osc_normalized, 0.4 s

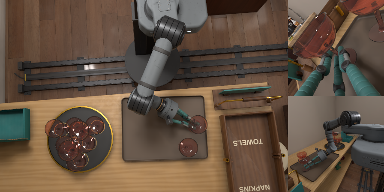R 558 144 899, 49 81 -33, 85 -52 0, 17. Base. Camera 617 -128 2253, -17 2 -99, 8 100 1

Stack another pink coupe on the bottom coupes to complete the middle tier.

[-0.148, -0.246, 0.297, 0.003, -0.008, -0.099, 1.00, 0.000, 0.000, 0.000]
